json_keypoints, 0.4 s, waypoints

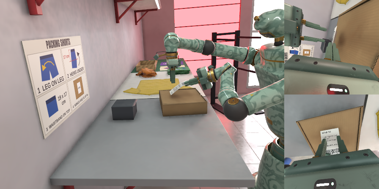R 655 -76 156, 0 0 -100, 11 -99 0, 34. L 580 -52 139, 91 -27 -32, -34 -2 -94, 0. Base. Camera 690 1085 435, 12 -95 -29, -99 -10 -7
{"right": {"points": [655.0, -76.2, 275.8, 652.4, -49.5, 155.8, 658.5, -102.7, 155.7]}, "left": {"points": [471.1, -19.5, 177.3, 576.8, -51.8, 129.5, 583.7, -51.3, 148.7]}, "base": [0.0, 0.0, 0.000]}

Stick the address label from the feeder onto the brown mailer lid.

{"right": {"points": [655.4, -71.7, 275.3, 653.6, -43.9, 155.5, 658.2, -97.2, 155.0]}, "left": {"points": [471.5, -19.5, 177.4, 576.6, -51.9, 128.1, 584.6, -51.3, 150.3]}, "base": [0.0, 0.4, 0.000]}
